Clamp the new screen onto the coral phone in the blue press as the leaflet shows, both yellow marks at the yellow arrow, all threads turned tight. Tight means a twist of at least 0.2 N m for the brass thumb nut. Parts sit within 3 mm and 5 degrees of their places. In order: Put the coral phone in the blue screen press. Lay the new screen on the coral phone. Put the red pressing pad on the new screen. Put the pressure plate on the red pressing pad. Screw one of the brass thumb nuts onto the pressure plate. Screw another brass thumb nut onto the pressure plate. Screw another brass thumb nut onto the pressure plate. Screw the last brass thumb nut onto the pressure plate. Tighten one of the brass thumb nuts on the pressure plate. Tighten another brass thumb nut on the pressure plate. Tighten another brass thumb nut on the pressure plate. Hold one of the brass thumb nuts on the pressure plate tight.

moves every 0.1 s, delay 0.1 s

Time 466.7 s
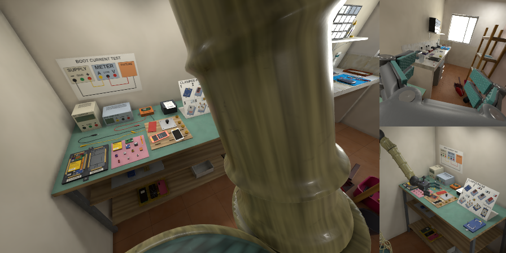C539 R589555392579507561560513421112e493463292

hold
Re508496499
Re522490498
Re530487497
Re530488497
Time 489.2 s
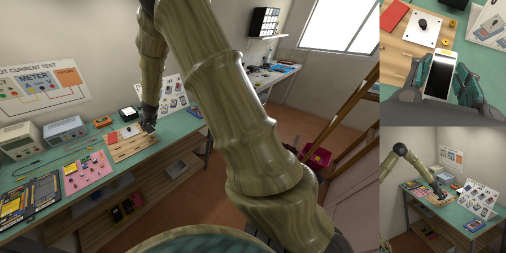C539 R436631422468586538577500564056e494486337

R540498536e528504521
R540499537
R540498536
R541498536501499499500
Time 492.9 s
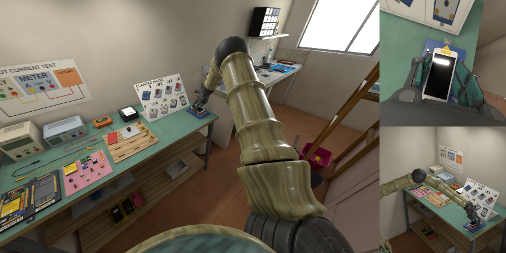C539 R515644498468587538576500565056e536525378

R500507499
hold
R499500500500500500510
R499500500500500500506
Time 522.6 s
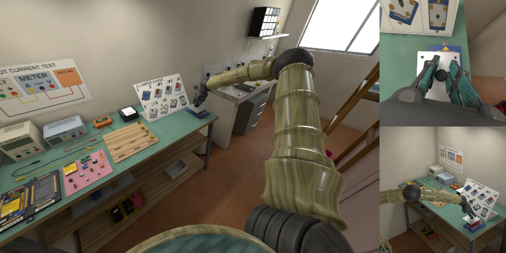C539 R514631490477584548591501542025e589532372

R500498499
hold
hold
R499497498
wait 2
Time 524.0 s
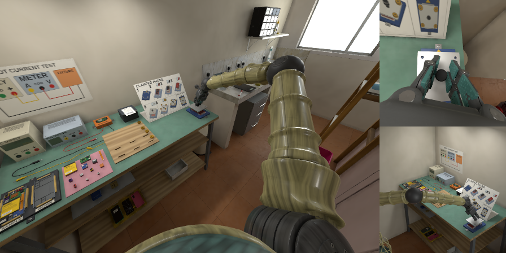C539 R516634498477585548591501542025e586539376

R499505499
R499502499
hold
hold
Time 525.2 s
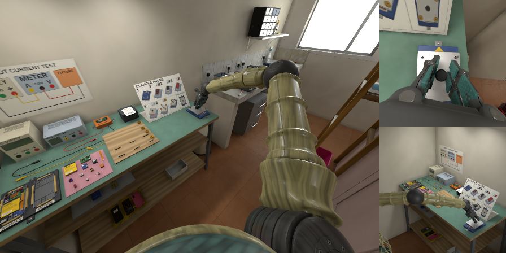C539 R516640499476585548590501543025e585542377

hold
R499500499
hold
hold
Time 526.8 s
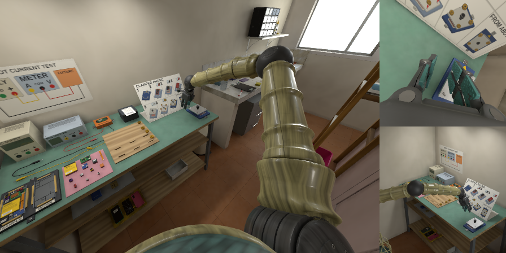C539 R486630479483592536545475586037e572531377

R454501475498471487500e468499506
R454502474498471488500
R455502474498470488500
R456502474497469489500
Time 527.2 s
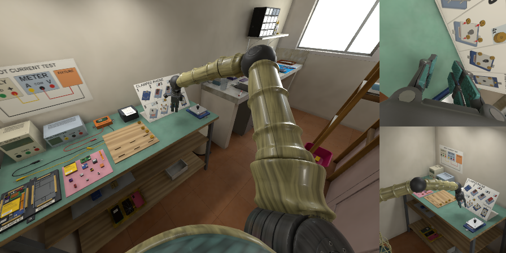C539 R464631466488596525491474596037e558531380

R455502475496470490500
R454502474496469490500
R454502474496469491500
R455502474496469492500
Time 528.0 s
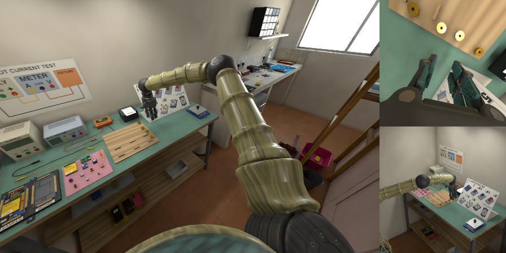C539 R426634445497600506415494552037e526540382

R466513481495477497500
R474518485497483498500
R482521489498489499500
R490519494499494500500
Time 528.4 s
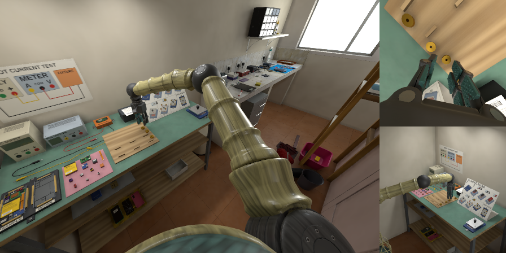C539 R414643438500600500403500526037e514548382

R496514498
R499508499
hold
hold
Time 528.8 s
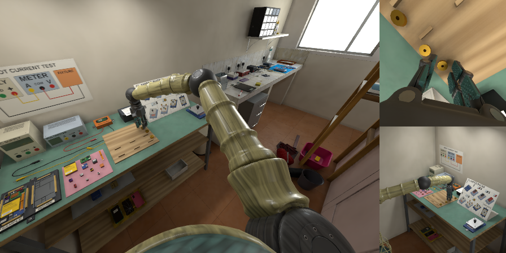C539 R413646438500600500403500525037e513551383

hold
R501504501
R501509501
R500511500
R499509500
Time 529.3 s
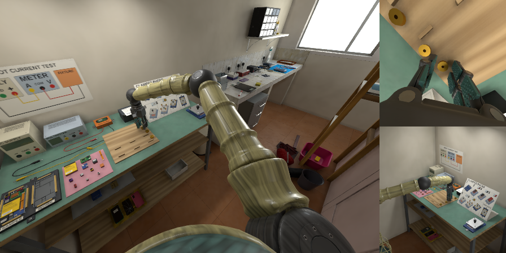C539 R413648438500600500403500525037e513552383

R500505499
R500501499
hold
R500499500500500500476
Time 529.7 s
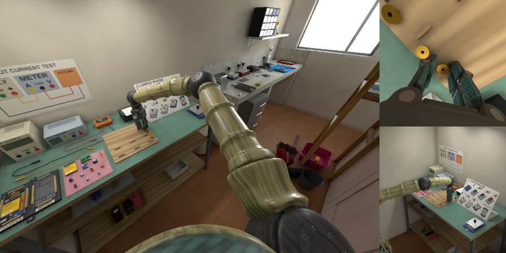C539 R413651438500600500403500525037e513553383

hold
hold
hold
hold
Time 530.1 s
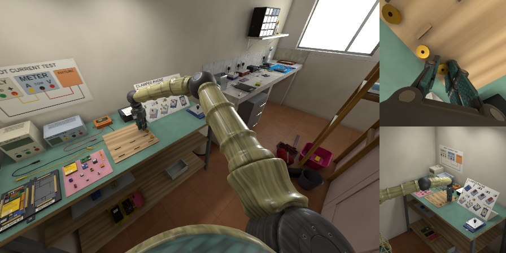C539 R413650438500600500403500525022e513553383

hold
R500491500
R500481500
R505471503
R513468508500498500500
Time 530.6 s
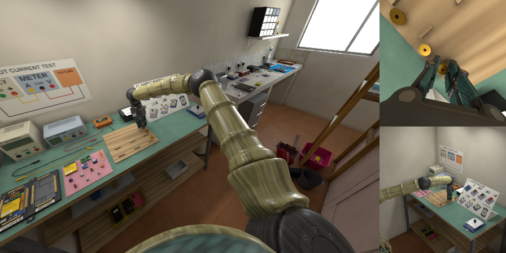C539 R414643439500600500403500525022e514550383

R525470517499496500500
R536477525499495500500e523490503
R541485529500494500500
R542490529500494499500
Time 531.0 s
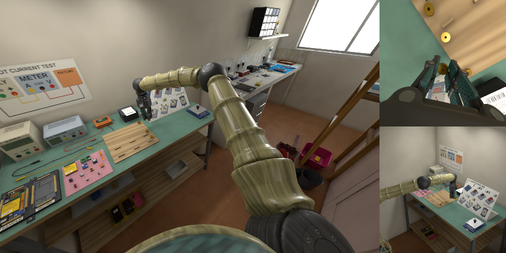C539 R429633449499600500402499518022e525545384

R543495529500494499500
R544498530500494500500
R545499530500493500500
R544499529500493500500
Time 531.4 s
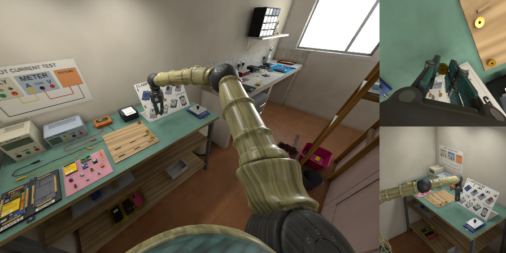C539 R451631464500600499400500506022e537548385

R543499530501494499500
R543498530501494499500
R543498529500494500500
R543499529500494500500
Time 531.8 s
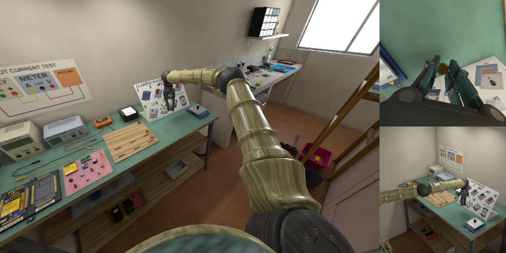C539 R468631476500600499400500498022e545551387

R543500530500493500500
R543500530501493500500
R544499530501494499500e504508501
R542500528500494499500
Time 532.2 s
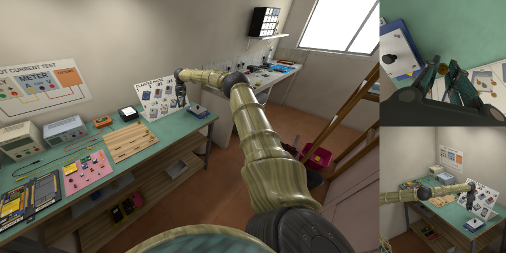C539 R490631491500600499401500487022e549556387

R534502523500496500500
R527504519501498500500
R518506512501499499500
R509507506
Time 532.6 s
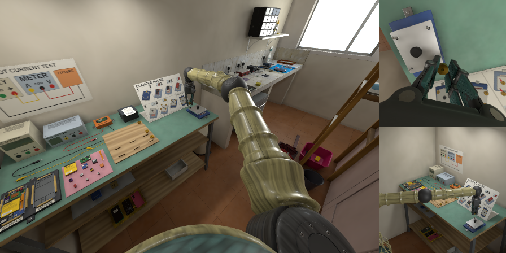C539 R501634498500600499401500483022e547562388

R502505502
hold
hold
hold
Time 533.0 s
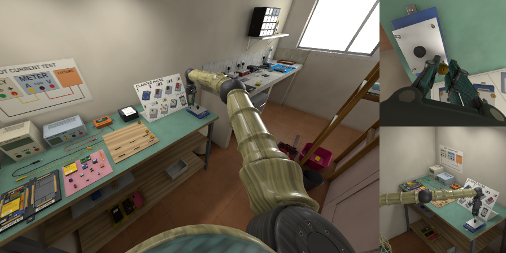C539 R501635499500600500401500483022e547563388

R499505499
R499510500
R499511500
R500509499
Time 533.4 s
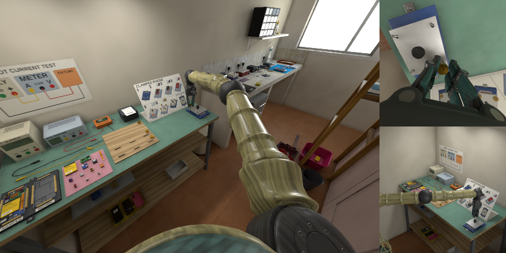C539 R501639499500600500401500484022e546565388

R500508499
R500506499
hold
hold
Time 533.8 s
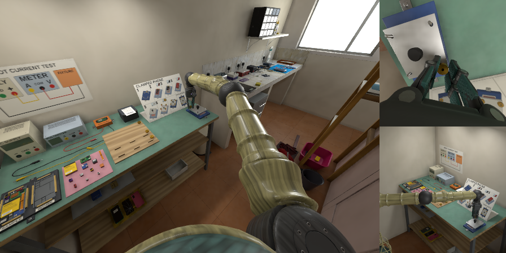C539 R501641498500600500401500484022e547566389

hold
hold
hold
R499502500
R499504499
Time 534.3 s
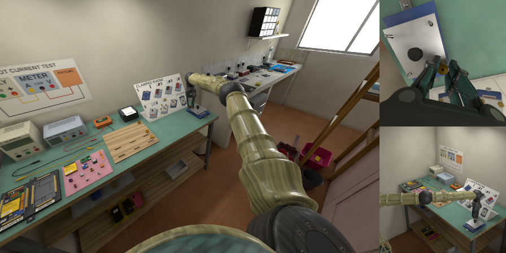C539 R501641499500600500401500484022e546567389

R500505499
R500504500501502500500
R499502499501513500500
R499502500500526500500
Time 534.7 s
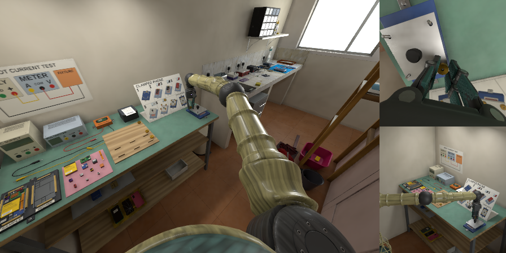C539 R501643499500600501400500492022e547567389

R499502500500538500500
R499502499500546500500
R499502499500549500500
R499502499500550500500
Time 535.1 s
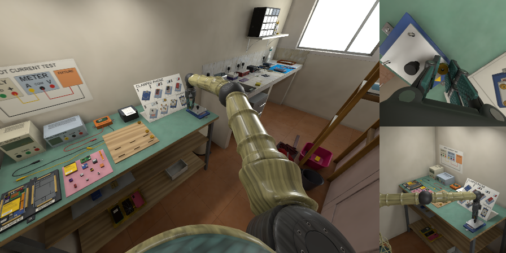C539 R501643499500600500416500554022e546566389

R499502499500551500500e496495500
R499502499500551500500
R499502499500550499500
R499503499500550499500
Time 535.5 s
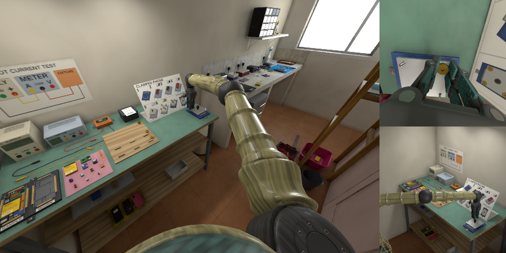C539 R501643499500600500468500595022e545565389

R499503499500550500500
R499503499500550500500
R499503499500551499500
R499503499500552499500
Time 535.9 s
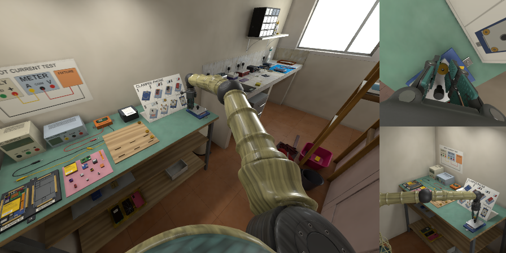C539 R501643499500600500542500591022e544564389

R499503499500552499500
R500503499500553499500e494495499
R500503499500553499500
R499503499500553499500
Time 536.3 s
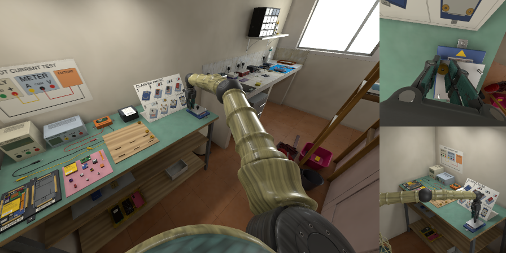C539 R501643499500600500594501533022e542562388

R499503499500552499500
R499503499500552499500
R499503499500553499500
R499503499500553499500
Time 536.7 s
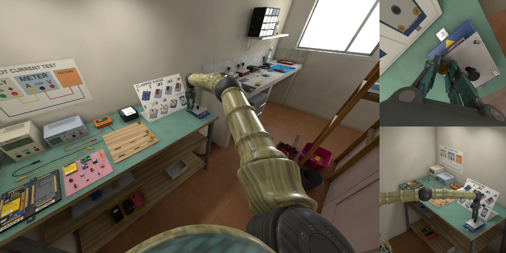C539 R501643499499600500584501446022e541560388

R499503499500553499500
R499503499500552499500e492496500
R499503499500552499500
R499503499499552499500
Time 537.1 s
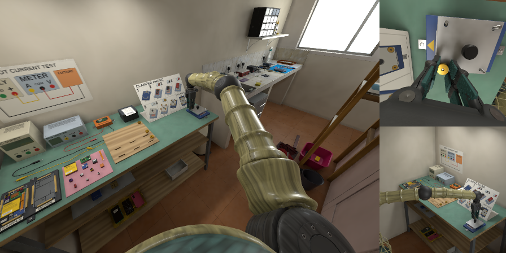C539 R501643499499600500520501402022e539558388

R499503499499552500500
R499503499500553500500
R499503499500548499500
R499503499500539499500
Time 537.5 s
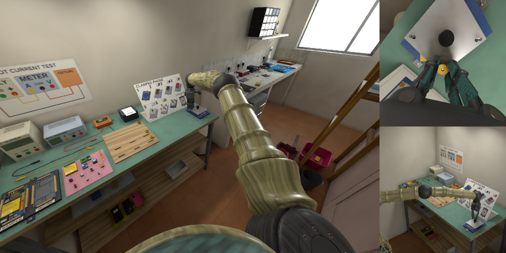C539 R501643499500600500447500416022e537557388

R499503499500527500500e500502501
R499503499500512500500
hold
hold
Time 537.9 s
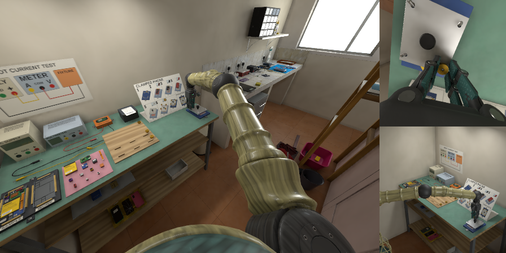C539 R501643499500600500428500431022e537556387

R499500500
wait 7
R499499500500500500510
R499499500500500500509
hold
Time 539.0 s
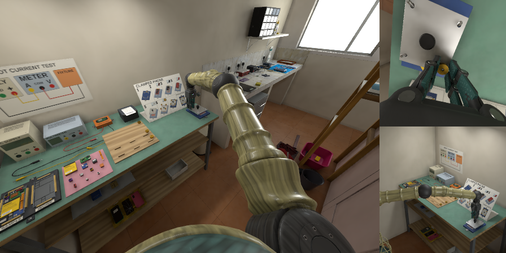C539 R501642499500600500428500431031e537556387

R500500499
hold
R500501499500492500500
R500502499500479500500
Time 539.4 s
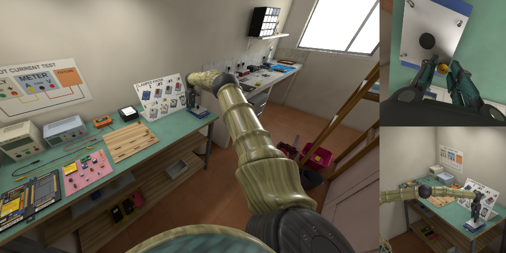C539 R501643499500600500431500427031e538557387

R500502499500466500500
R500500499500456500500
R500499499500451500500
R499498499500450500500
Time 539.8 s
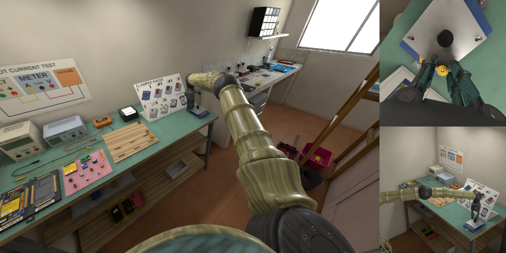C539 R501644498500600500497500400031e540558388

R499499500500450500500
R499499500500450500500
R500499499499449500500
R500499499499449500500e500502499
